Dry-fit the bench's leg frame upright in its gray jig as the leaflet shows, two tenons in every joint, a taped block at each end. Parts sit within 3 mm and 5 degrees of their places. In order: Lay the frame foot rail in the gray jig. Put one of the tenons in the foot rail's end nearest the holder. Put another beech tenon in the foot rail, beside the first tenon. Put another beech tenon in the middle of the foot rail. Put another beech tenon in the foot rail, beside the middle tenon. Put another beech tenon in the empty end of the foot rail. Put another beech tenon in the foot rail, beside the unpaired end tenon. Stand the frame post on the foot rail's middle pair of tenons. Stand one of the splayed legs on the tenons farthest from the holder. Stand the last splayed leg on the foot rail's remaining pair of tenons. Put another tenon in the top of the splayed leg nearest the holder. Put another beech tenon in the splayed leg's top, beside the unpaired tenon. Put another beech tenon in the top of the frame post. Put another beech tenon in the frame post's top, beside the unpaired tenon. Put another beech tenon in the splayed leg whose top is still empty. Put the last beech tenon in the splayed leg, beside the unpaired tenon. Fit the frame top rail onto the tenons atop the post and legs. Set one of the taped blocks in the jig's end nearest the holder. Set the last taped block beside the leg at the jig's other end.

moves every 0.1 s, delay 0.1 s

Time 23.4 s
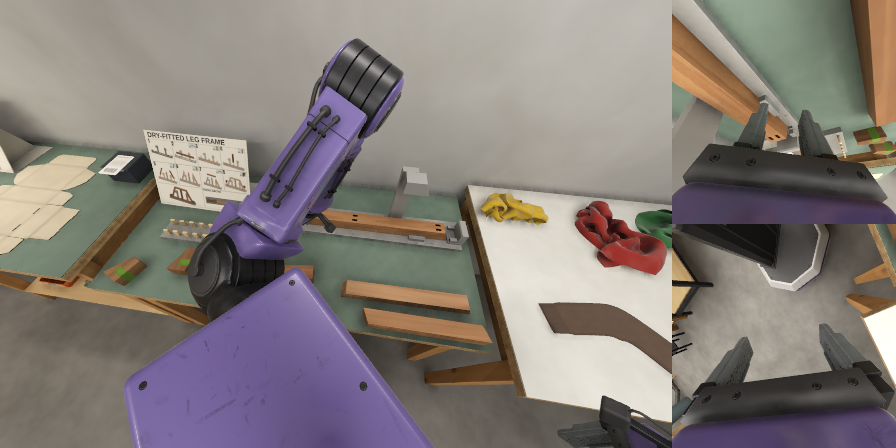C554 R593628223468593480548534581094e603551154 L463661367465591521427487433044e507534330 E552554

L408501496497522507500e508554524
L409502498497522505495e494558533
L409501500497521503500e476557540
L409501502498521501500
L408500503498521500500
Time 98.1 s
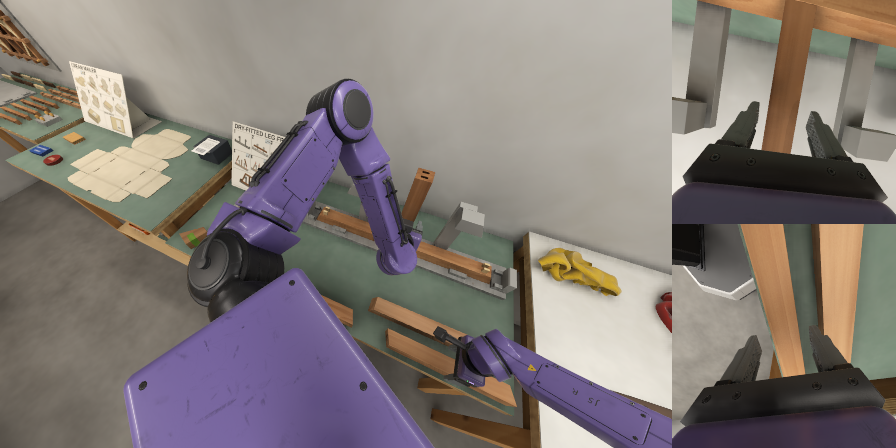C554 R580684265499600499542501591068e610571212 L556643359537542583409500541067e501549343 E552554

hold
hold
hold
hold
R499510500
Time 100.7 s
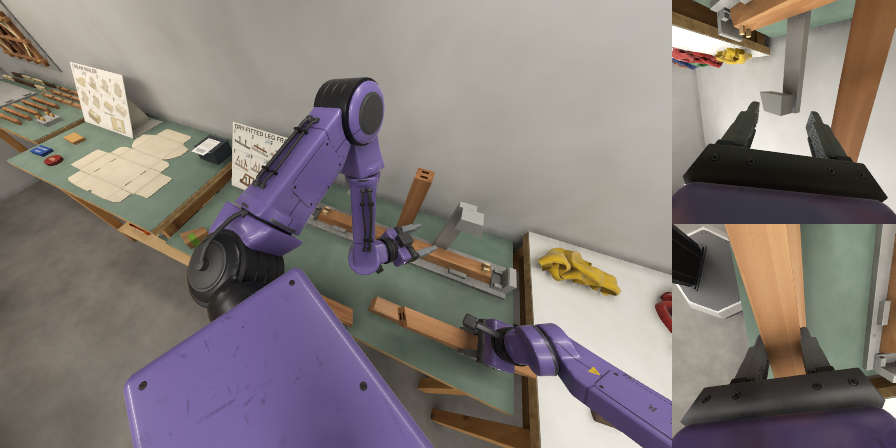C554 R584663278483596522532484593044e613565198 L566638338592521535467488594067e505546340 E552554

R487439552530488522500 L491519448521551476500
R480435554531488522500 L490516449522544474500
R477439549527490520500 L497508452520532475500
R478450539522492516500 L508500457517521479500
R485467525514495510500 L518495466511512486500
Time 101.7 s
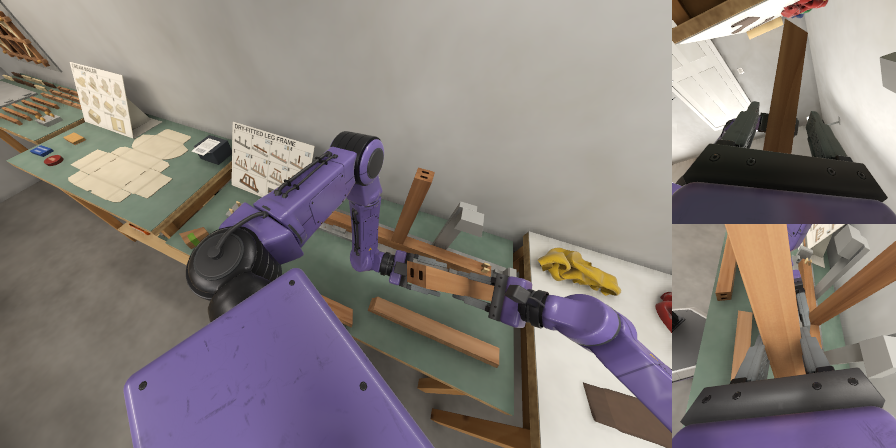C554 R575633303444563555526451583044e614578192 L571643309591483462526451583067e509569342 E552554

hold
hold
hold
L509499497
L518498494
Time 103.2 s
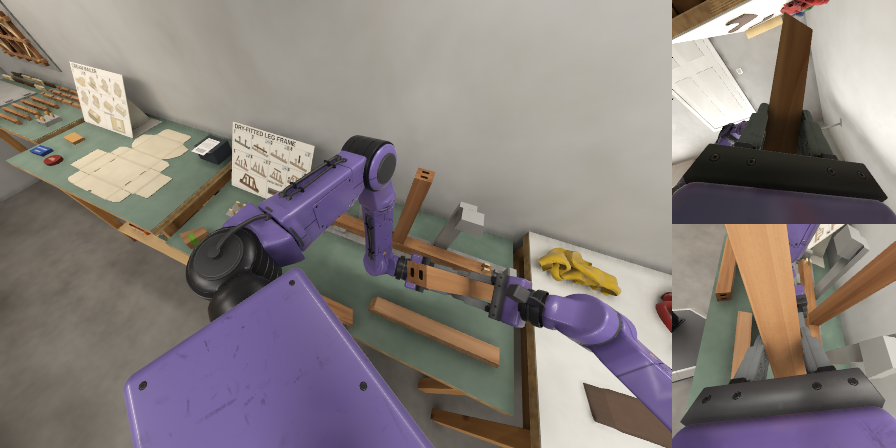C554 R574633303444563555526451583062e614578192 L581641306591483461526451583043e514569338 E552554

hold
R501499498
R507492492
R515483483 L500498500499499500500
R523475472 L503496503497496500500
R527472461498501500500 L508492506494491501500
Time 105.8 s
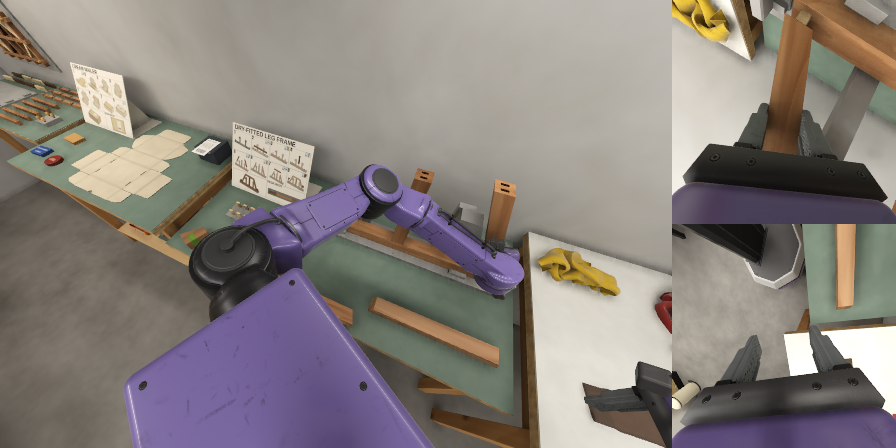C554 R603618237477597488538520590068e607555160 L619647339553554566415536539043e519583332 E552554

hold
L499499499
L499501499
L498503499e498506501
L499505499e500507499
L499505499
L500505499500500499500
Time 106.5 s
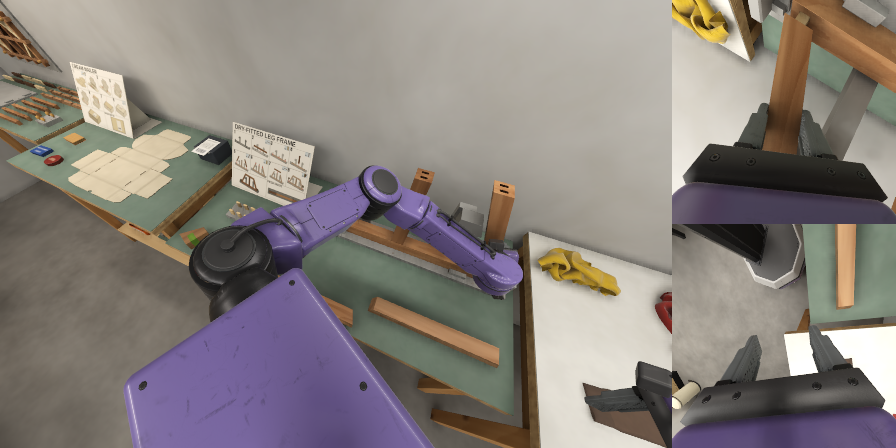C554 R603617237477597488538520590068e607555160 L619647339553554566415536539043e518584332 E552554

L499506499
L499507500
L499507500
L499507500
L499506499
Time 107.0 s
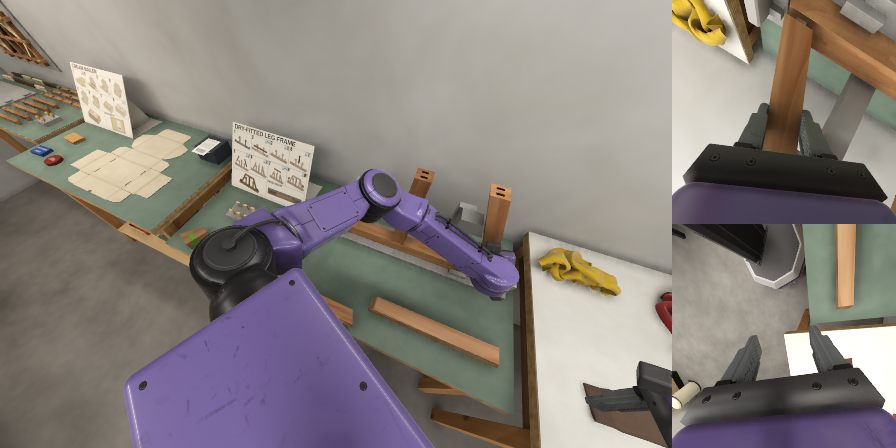C554 R603617237477597488538520590068e607555160 L619650339553554565415537538043e518586332 E552554

L499506499
L499506499
L499506499
hold
hold
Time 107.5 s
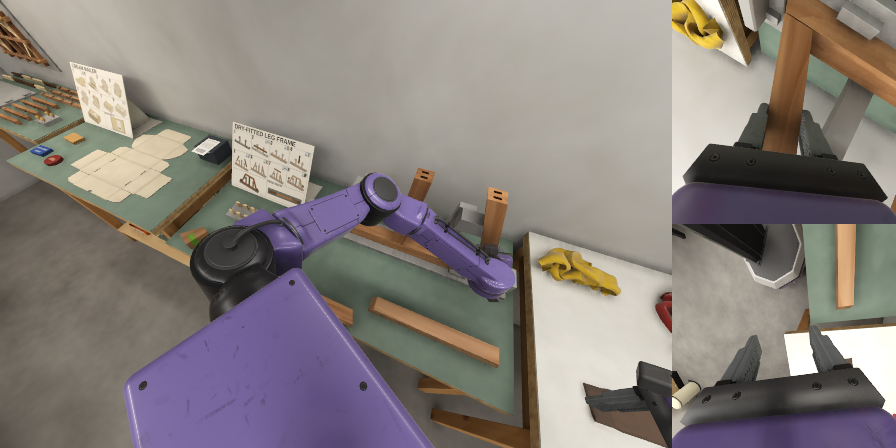C554 R603617237477597488538520590068e607555160 L619653339553553566416537539043e519587331 E552554

L499501500
hold
hold
L500499500
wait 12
L500500500500500500520
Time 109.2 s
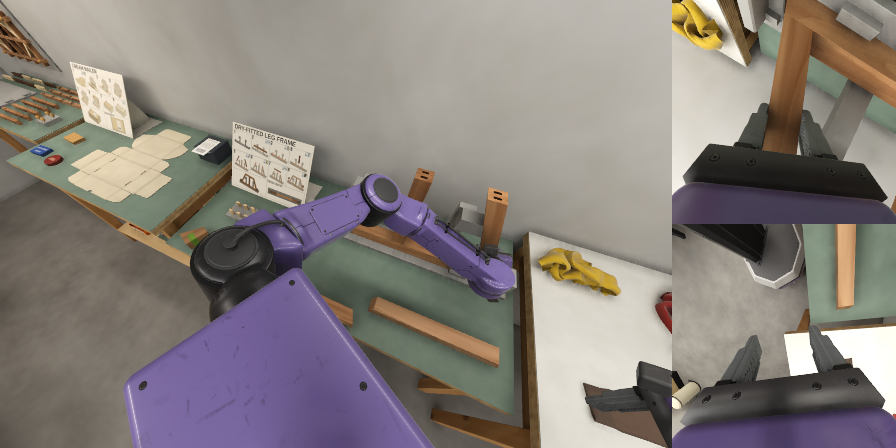C554 R603617237477597488538520590068e607555160 L619654339553553566415537538043e519588331 E552554

hold
hold
hold
L498499498
L492494491
L485489484
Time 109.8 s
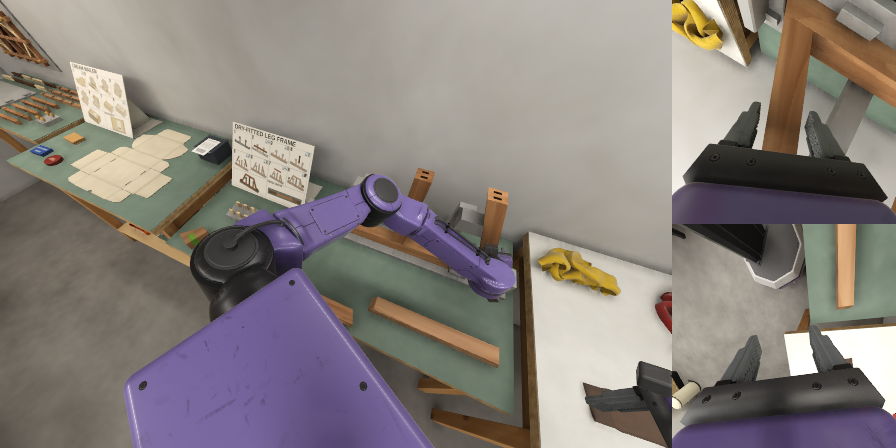C554 R604617237477597488538520590068e607555161 L619654339553554566415537538063e519588331 E552554

L476485478497498499500
L467486478493494498500
L453500485483486495500
L439516496473478492500e462507532
R500500501 L427530505465473489500e446520538
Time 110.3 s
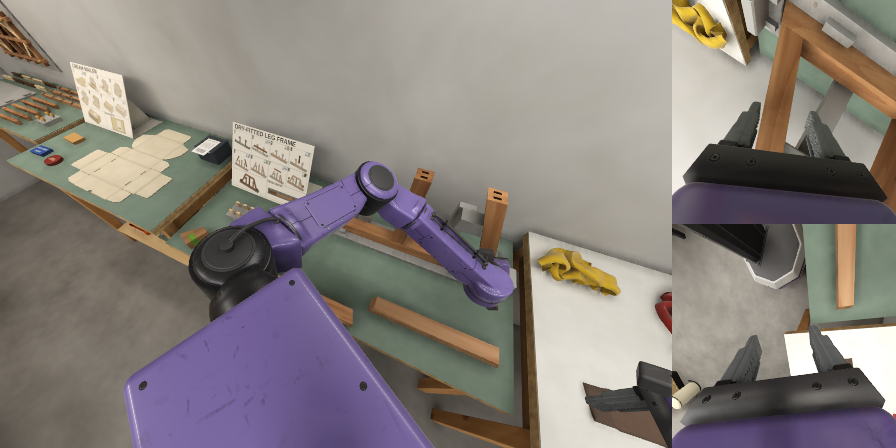C554 R604617237477597488538520590068e607555161 L610649332552557564415541532063e516583336 E552554

L420537509460471487500e429527541
L416539509459471486500e417527538
L414538507460472487503e406526532
L413535503461475487500
L413531500463477488500
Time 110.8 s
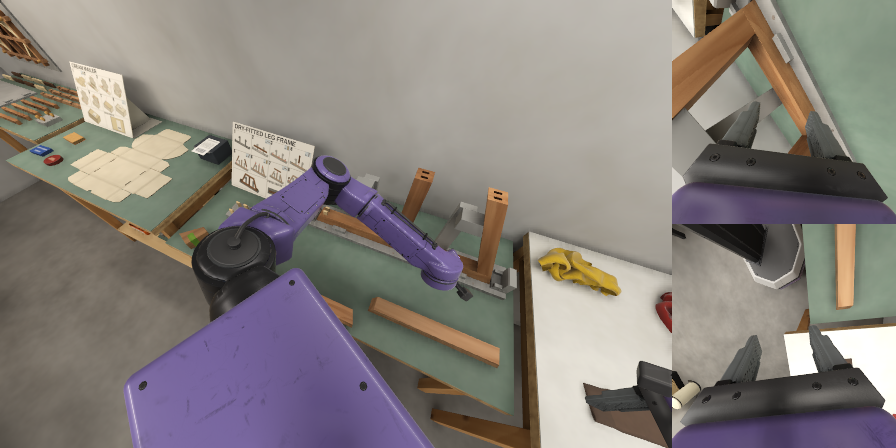C554 R604617237477597488538520590068e607555160 L580662334542578547421557476066e490591350 E552554

L412527497464479489500
L412524494466481489500
L411520490468483490500
L411516486469485491500
L410512483471488493500
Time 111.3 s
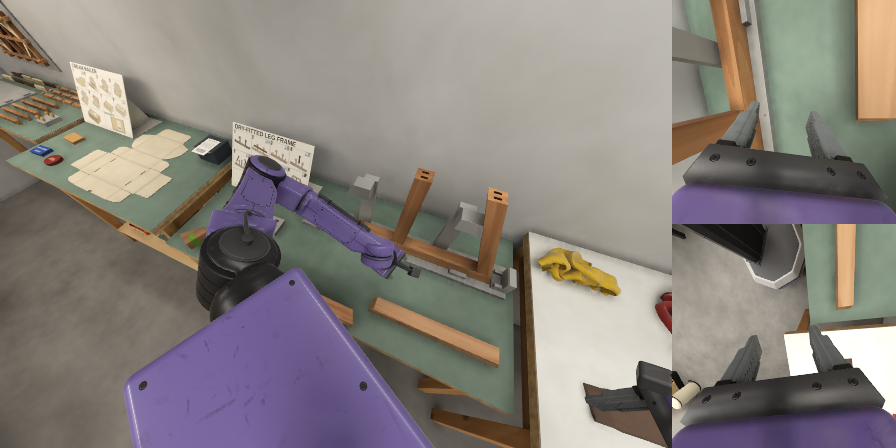C554 R604617237477597488538520590068e607555160 L547673333546587520443546432066e451592353 E552554

L410509480472490494500
L411506477474491495500
L412504475476493496500
L416501473479494497500e459449469
L421500473481496498500
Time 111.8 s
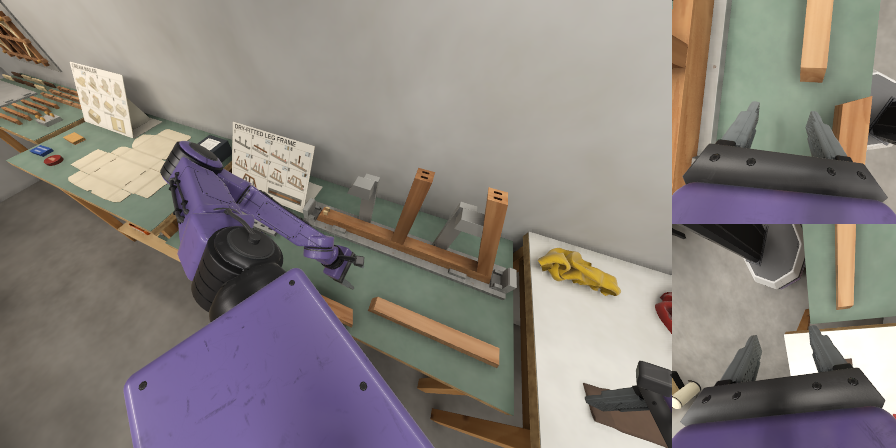C554 R604617237477597488538520590068e607555161 L512677325552586495456522413066e422576342 E552554

L426501472484498500500
L432504472487499501500
L447510475490500501500
L467517481494501501500
L483518488
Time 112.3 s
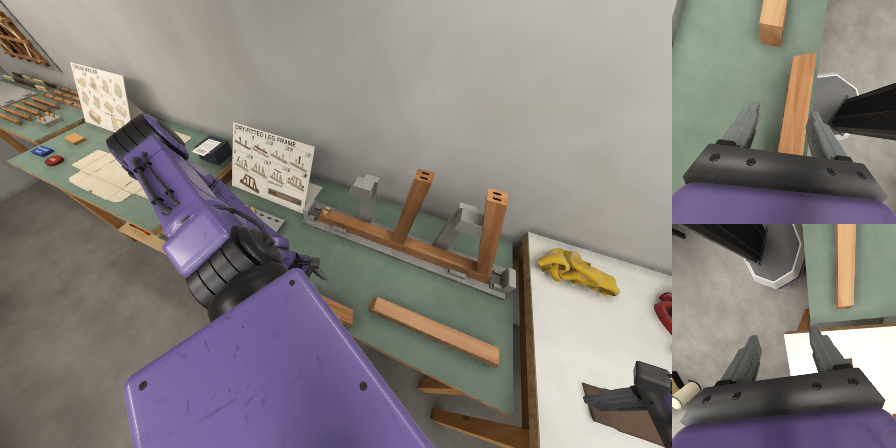C554 R604618237477597488538520590068e607555161 L484679315553582480459503409066e417560337 E552554

L494513493
hold
hold
hold
hold
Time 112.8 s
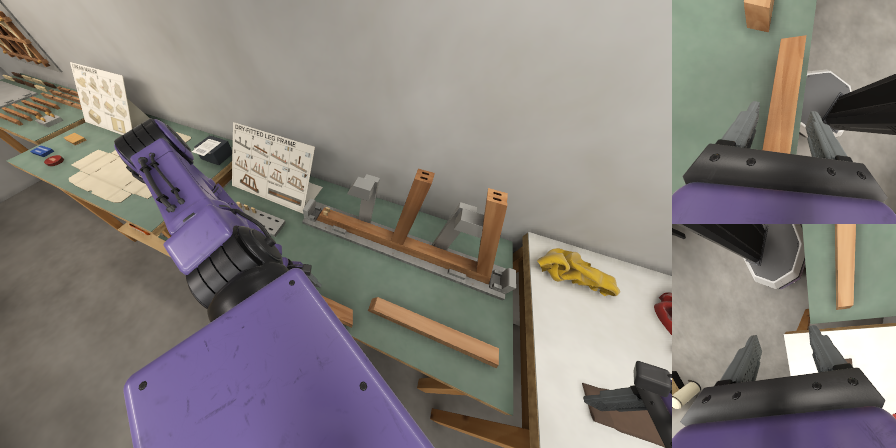C554 R604618237477597488538520590068e607555161 L480683311552582477459501409066e417563338 E552554

hold
L501507500499500500500
L502514500
L504520499
L504522498
L504521498
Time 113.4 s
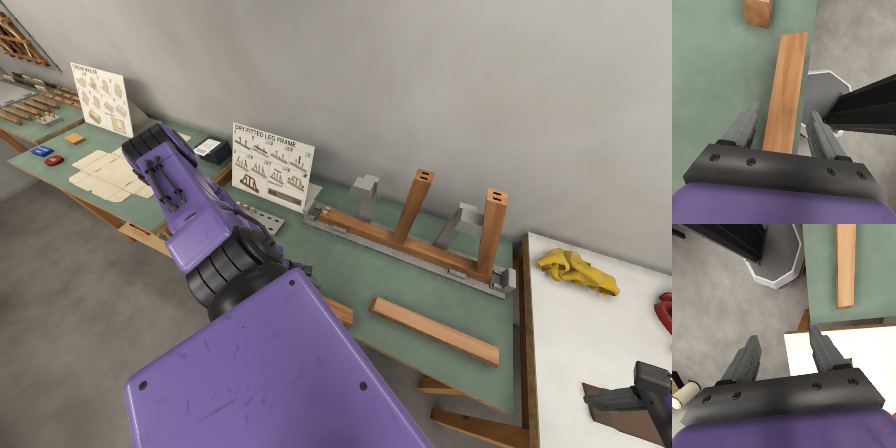C554 R604618237477597488538520590068e607555161 L481686311552582476459500409066e418566339 E552554

L503517499
L502511499
L501506500500500501460
L500502500500500500460
L500501500500500500460
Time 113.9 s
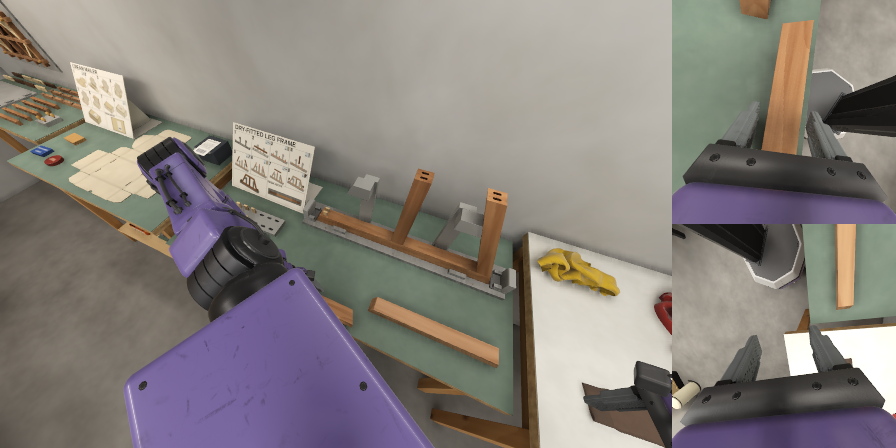C554 R604618237477597488538520590068e607555161 L482693311552582476458500409061e418573340 E552554

L500500500500500500490
L500499500500500500490
L500491500501500500490
L500480500
L500466502
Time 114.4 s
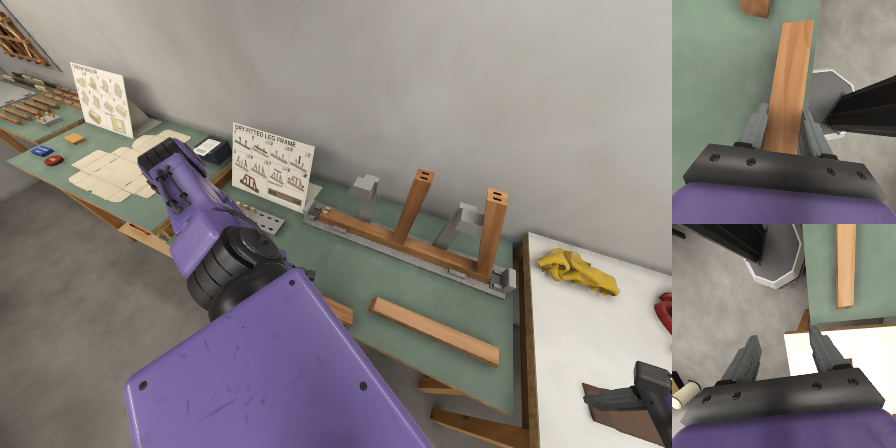C554 R604618237477597488538520590068e607555161 L482693311552582476459500409043e418573339 E552554

L500457508503502498500
L501454527508506495500
L504456548516511492500
L505461569525516492500
L505465581533519495500
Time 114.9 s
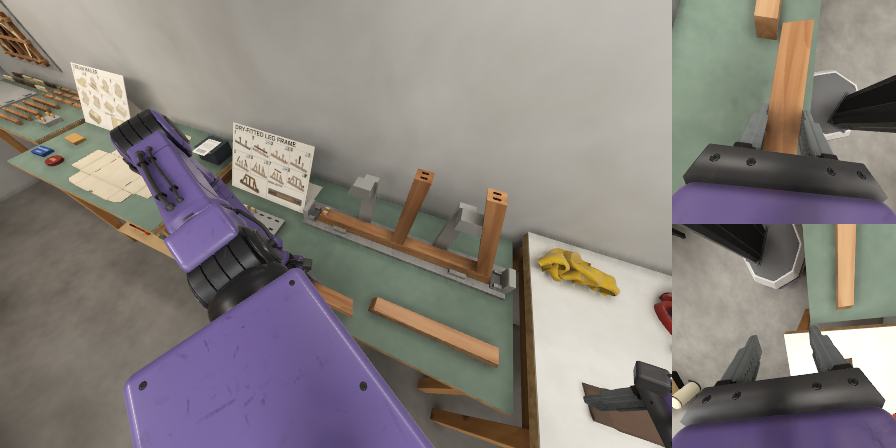C554 R604618237477597488538520590068e607555161 L482678318554581480455508411043e419557338 E552554

L505466589542521501500
L505465590548522507500
L506463586552523514500
L506461581554523521500
L507460573554523527500
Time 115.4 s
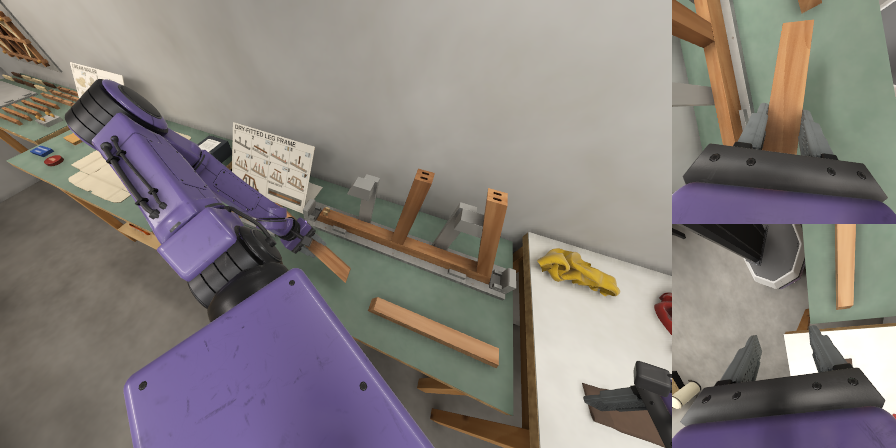C554 R604618237477597488538520590068e607555161 L484665350550586509431546444043e417545331 E552554

L509460564553523532500
L511461555550524535500
L514463546547525537500
L516467538542525538500e520517525
L517472531538525538500
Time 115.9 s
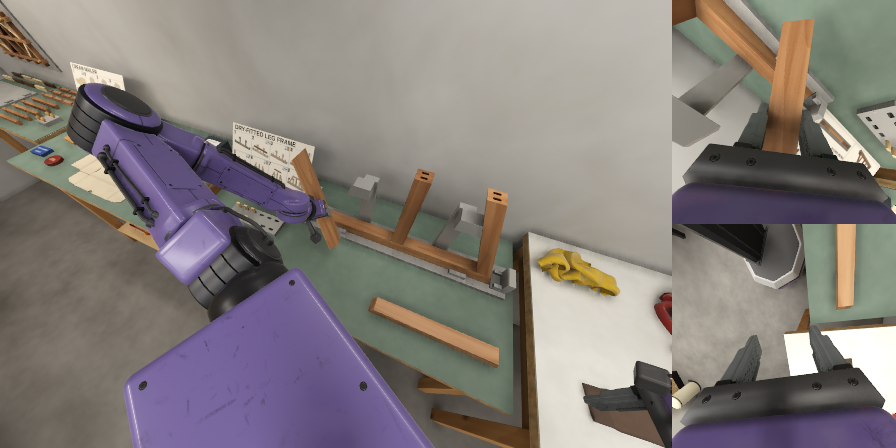C554 R604618237477597488538520590068e607555160 L487651375525579556404529502044e417547332 E552554

L518479526533524536500
L519485523527522533500e506539517
L520495523521517526500e501544514
L519502524515513520500
L517508523509508512500
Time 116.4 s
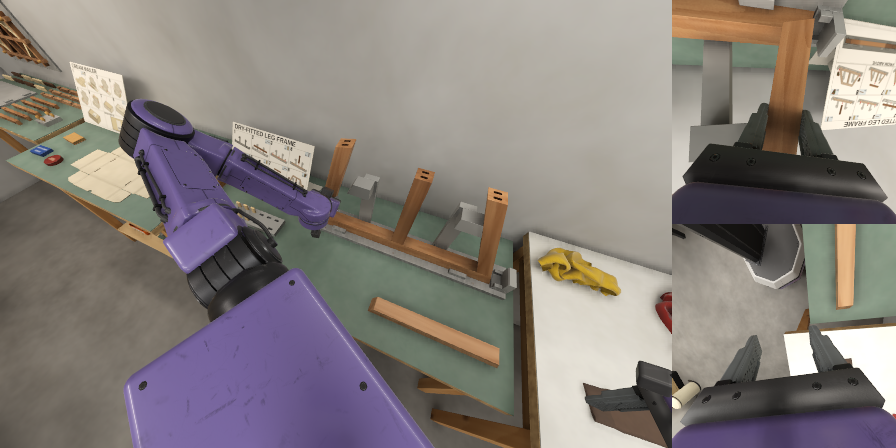C554 R604617237477597488538520590068e607555160 L494643386514558580410475534043e421557340 E552554

L513510520
L509508514
hold
hold
hold
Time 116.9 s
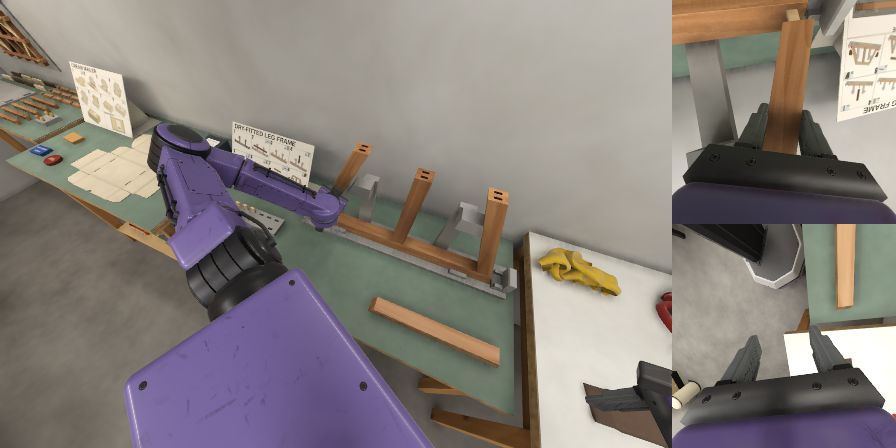C554 R604617237477597488538520590068e607555160 L499646393514554583415462538043e423568343 E552554

hold
hold
L500498499
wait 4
L499498499
hold
hold
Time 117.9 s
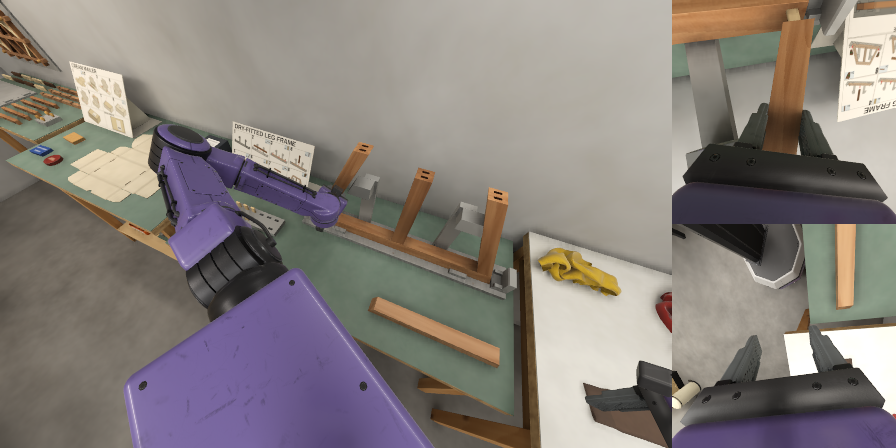C554 R604617237477597488538520590068e607555160 L499646393514554583415463538043e423568343 E552554

hold
L500499499501500499500
L500500499
L500502499502500499500
L500504499
L500506499
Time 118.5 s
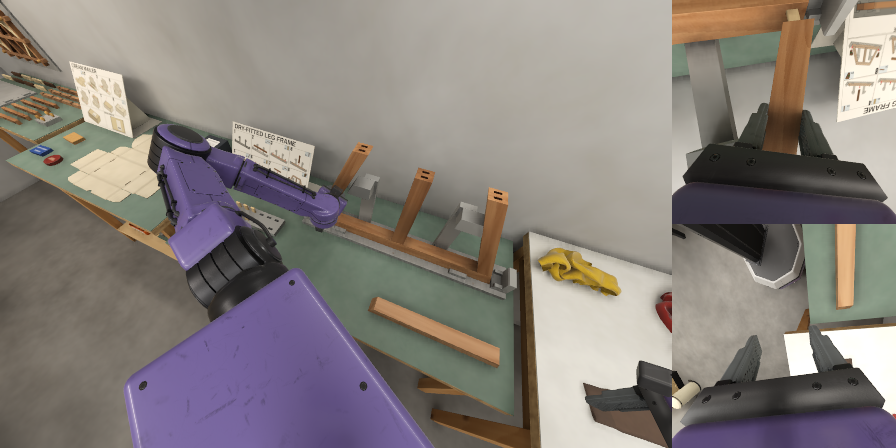C554 R604617237477597488538520590068e607555160 L499646393514553584415463538043e423568343 E552554

L500506499
L500506499
L500507499
L500507499
L500509500
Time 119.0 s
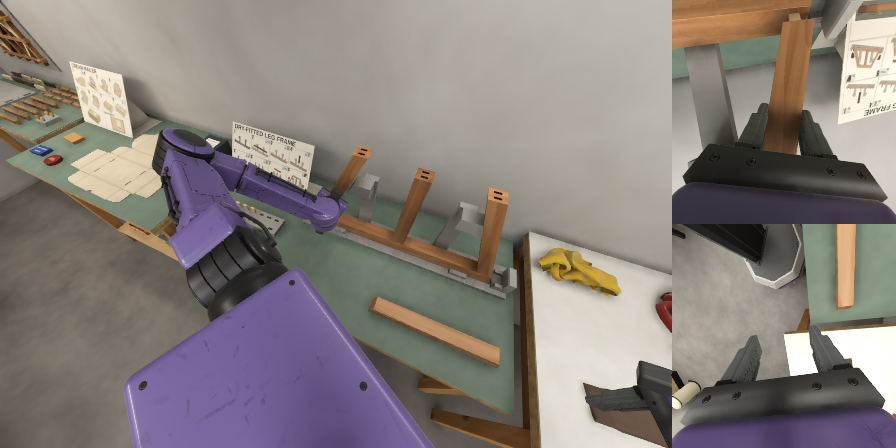C554 R604617237477597488538520590068e607555160 L499648393514552584415462537043e423571343 E552554

L499511500
L499513501
L499500502499500499500
L500495503
L500489500
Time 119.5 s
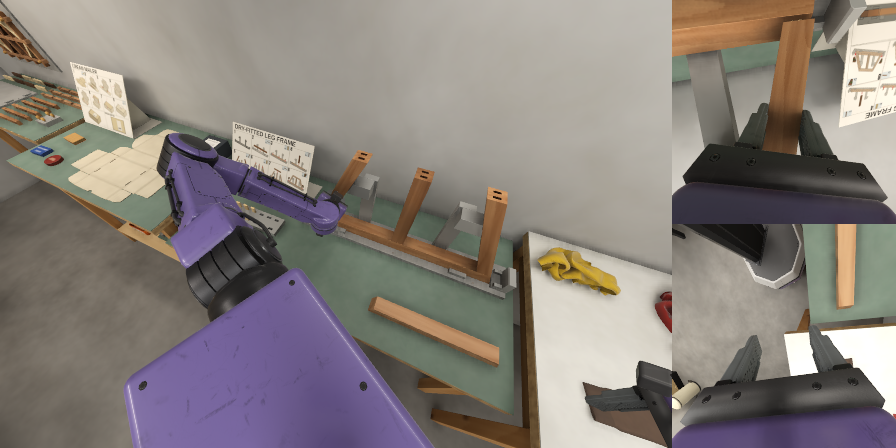C554 R604617237477597488538520590068e607555160 L499652393514552584415462538043e424573344 E552554

hold
hold
hold
L500500501500500500500
L500499500
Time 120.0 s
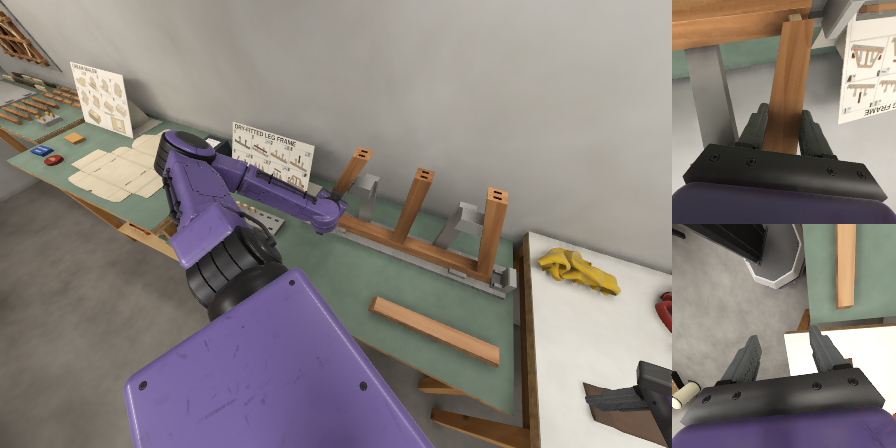C554 R604617237477597488538520590068e607555161 L499649394514551585415462537043e423571344 E552554

hold
hold
L499500499500500499500
L499503499
L499506500
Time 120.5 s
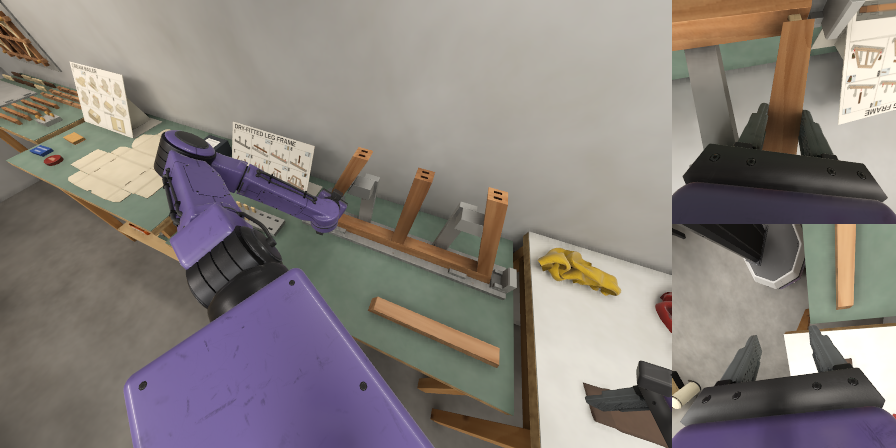C554 R604617237477597488538520590068e607555161 L499649393514551585415462538043e423571344 E552554

L500507499
L500507499500500500500
L500507499
L500506500
L500506500
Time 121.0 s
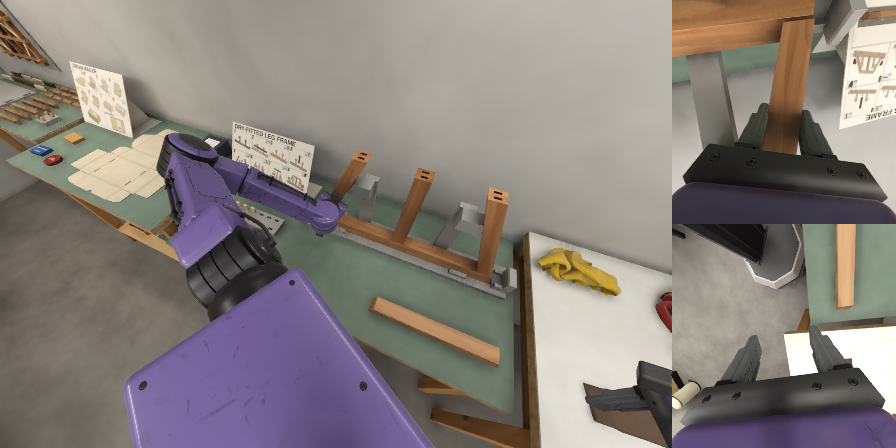C554 R604617237477597488538520590068e607555160 L499652393515552584415463538043e424573344 E552554

L500504499
hold
hold
hold
L500500500500500500500
hold
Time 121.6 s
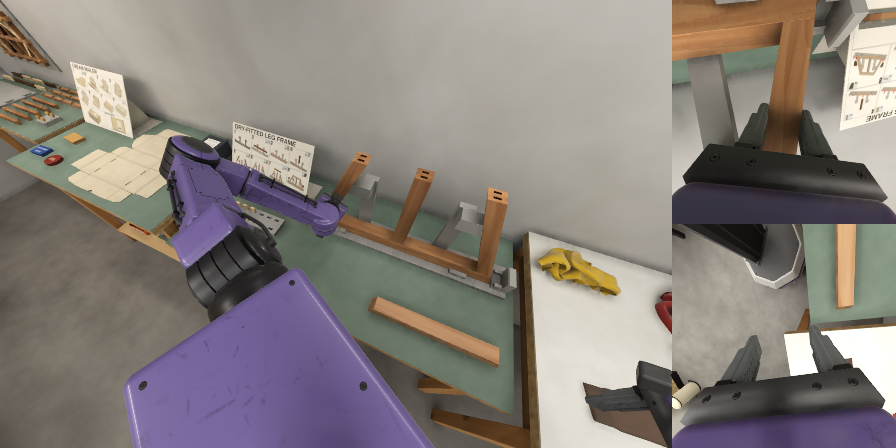C554 R604617237477597488538520590068e607555161 L499653394515551585415462538043e424574344 E552554

hold
hold
L500499500
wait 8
L500500500500500500520
hold
hold
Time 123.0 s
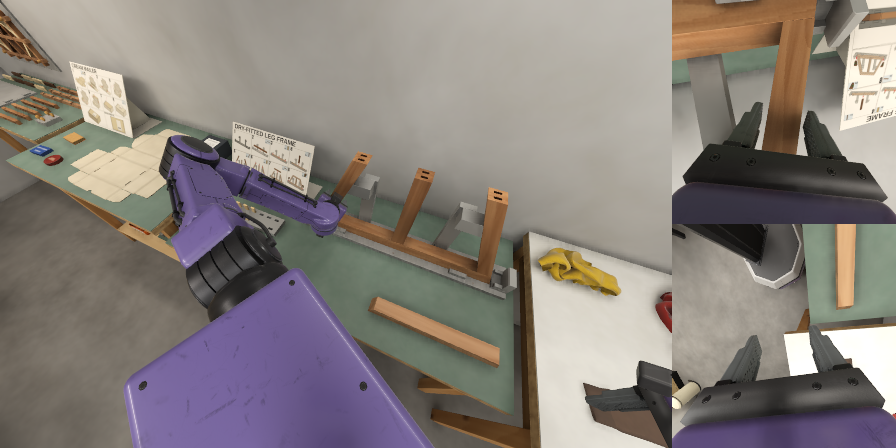C554 R604617237477597488538520590068e607555161 L499653394515552584415462538064e424574344 E552554

hold
L499498495
L497493485499500500500
L493486475499500499500
L487481469499500498500
L474481472497500495500
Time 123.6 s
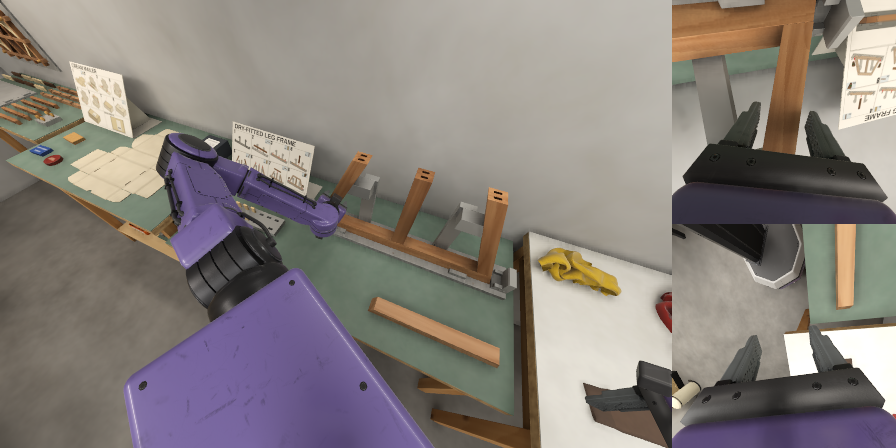C554 R604617237477597488538520590068e607555160 L498652390515552584415463538063e423572343 E552554

L455486485495501492500
L437494501492501488492
L424501514489501487500e488429464
L417505522486501487485e488442461
L414507527484501490500e486459462
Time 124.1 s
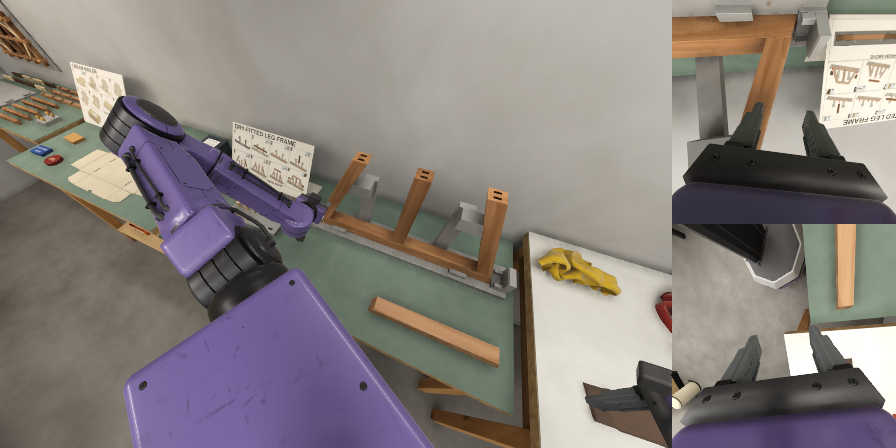C554 R604617237477597488538520590068e607555161 L482647386522555580412475541055e418550336 E552554

L413508528483501492492e480477462
L412509528483501495500e470498460
L416510524483500497494e464515459
L426510519485499500500
L436509514487498502500
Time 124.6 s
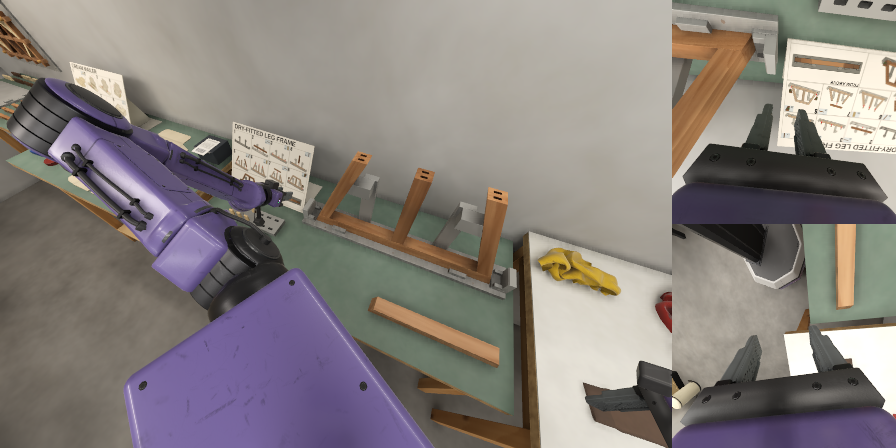C554 R604617237477597488538520590068e607555161 L450649397531567567412494547033e410542320 E552554

L446509512489498503500e464552457
L453508510491499502500e474548467
L461507508492500501500e485536480
L474504506494500501500e493522491
L486502503e498509498
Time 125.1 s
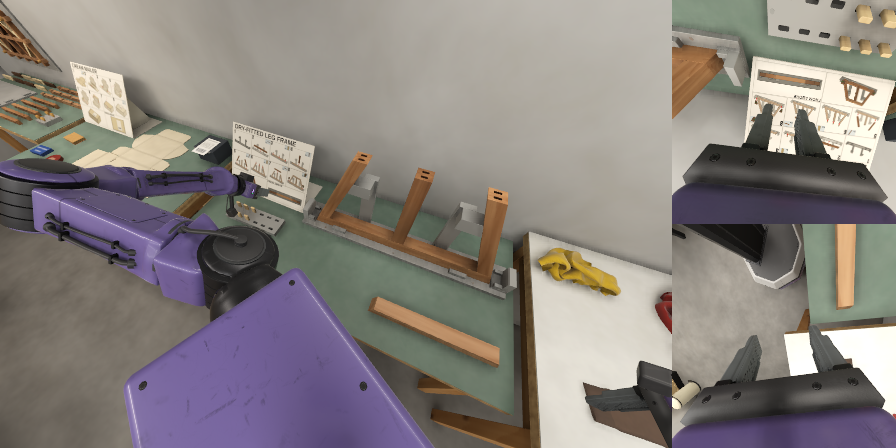C554 R604617237477597488538520590068e607555161 L428653402529577557411499545033e397559305 E552554

hold
hold
hold
hold
hold
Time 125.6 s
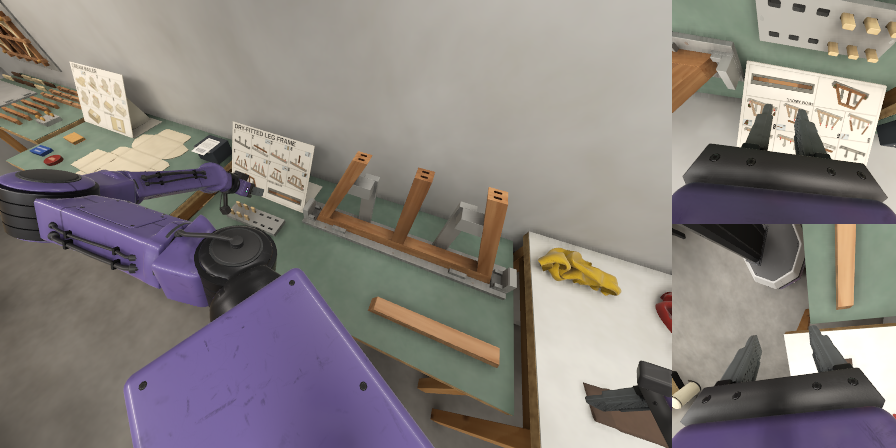C554 R604617237477597488538520590068e607555161 L424653402528579555411500546033e396561305 E552554

hold
L501500501
hold
hold
L500500501
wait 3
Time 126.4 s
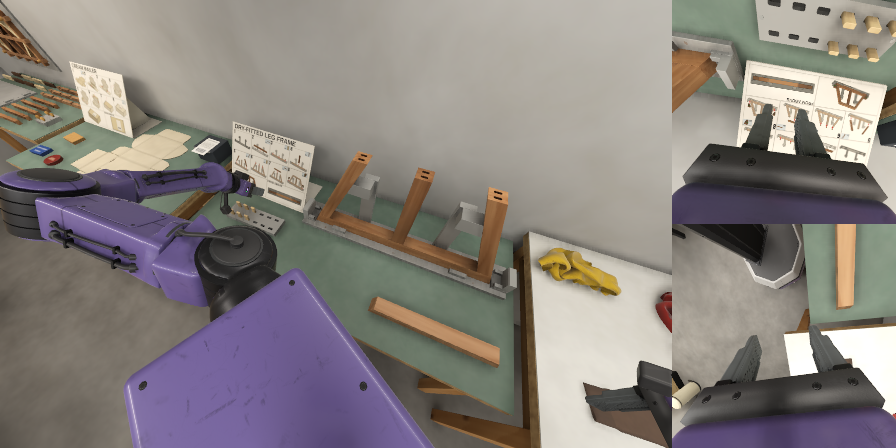C554 R604617237477597488538520590068e607555161 L424653403528579555411500546033e397561305 E552554

R500501500 L500501500
R500506500e500505500 L500506500e500507499
R500514500e500514500 L500514500e500515499
R500524500e500524500 L500524500e500524499
R500531500e500530500 L500531500e500530500
R500535500e500533500 L500535500e500533501
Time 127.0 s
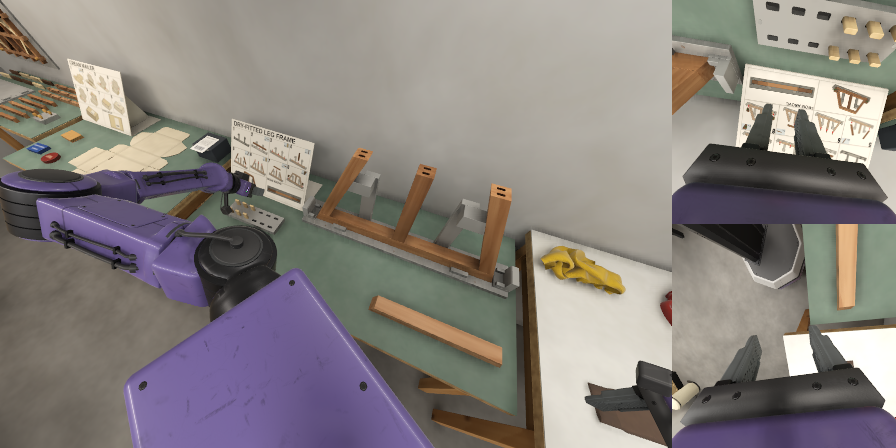C554 R604617237477597488538520590068e607554161 L425653403528579555411500546033e397561305 E552554

R500534500e500532500 L500534500e500533500
R500528500e500530500 L500528500e500530499
R500518500e500522500 L500518500
Re500512500
hold
